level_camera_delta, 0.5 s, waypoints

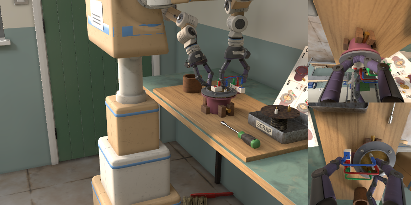R 319 440 1477, 0 100 0, -93 0 -37, 80, tips 0 -51 146, 0 45 146. L 223 469 1532, 36 82 -45, 79 -1 62, 0, tips 0 6 144, 0 -4 145. Base. Camera 591, 0 34 94, 100 1 0

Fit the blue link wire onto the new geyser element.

R499509500499500501485t500508500i500489499 L501505500500501502501t500479487i500534477 B500499500
